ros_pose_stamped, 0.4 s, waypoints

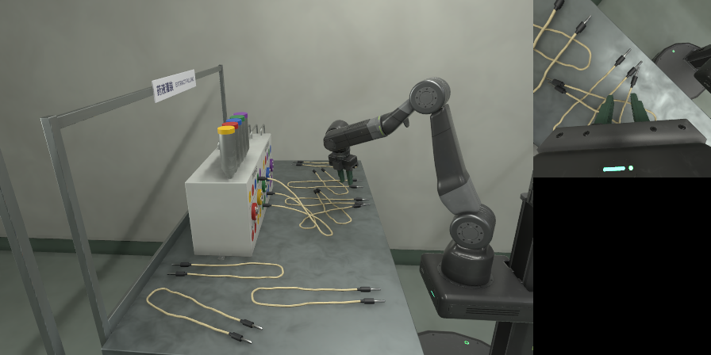R 431 -326 123, -18 -20 -96, -74 67 0, 30. Base. Camera 547 1106 686, 14 -92 -36, -99 -13 -5
pose: {position: {x: 0.4315, y: -0.3256, z: 0.1232}, orientation: {x: 0.403, y: -0.905, z: 0.057, w: 0.124}}
gripper: {position: 0.0297}
base: {forward: 0.0000, left: 0.0000, turn_left: 0.000}

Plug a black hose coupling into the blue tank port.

pose: {position: {x: 0.3912, y: -0.3259, z: 0.0932}, orientation: {x: 0.219, y: -0.970, z: 0.022, w: 0.104}}
base: {forward: 0.0001, left: -0.0001, turn_left: 0.000}
